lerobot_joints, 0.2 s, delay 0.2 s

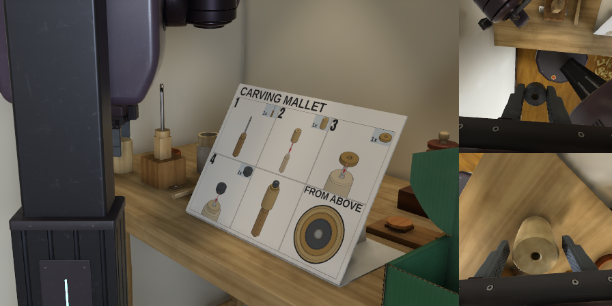R joints 96 6 -119 87 -62 8 -92, 460 2 64, 0 0 -100, 99 -12 0, 76. L joints 154 28 -101 123 -74 57 136, 305 62 421, 0 0 -100, -78 -62 0, 30. Torso joints 753. Base. Camera -1010 -226 470, 96 -3 -27, -3 -100 1
{"right_j1.pos": 96.4, "right_j2.pos": 6.0, "right_j3.pos": -118.9, "right_j4.pos": 86.9, "right_j5.pos": -62.2, "right_j6.pos": 7.5, "right_j7.pos": -91.7, "right_grip.pos": 69, "left_j1.pos": 153.8, "left_j2.pos": 28.2, "left_j3.pos": -101.5, "left_j4.pos": 122.6, "left_j5.pos": -74.1, "left_j6.pos": 57.4, "left_j7.pos": 135.6, "left_grip.pos": 27, "t1.pos": 753.4, "forward.pos": 0.0, "left.pos": 0.0, "turn_left.pos": 0.0}

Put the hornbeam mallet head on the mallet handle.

{"right_j1.pos": 96.0, "right_j2.pos": 5.8, "right_j3.pos": -119.2, "right_j4.pos": 86.5, "right_j5.pos": -61.9, "right_j6.pos": 7.2, "right_j7.pos": -91.9, "right_grip.pos": 41, "left_j1.pos": 153.8, "left_j2.pos": 28.2, "left_j3.pos": -101.5, "left_j4.pos": 122.6, "left_j5.pos": -74.1, "left_j6.pos": 57.4, "left_j7.pos": 135.5, "left_grip.pos": 19, "t1.pos": 753.5, "forward.pos": 0.0, "left.pos": 0.0, "turn_left.pos": 0.0}
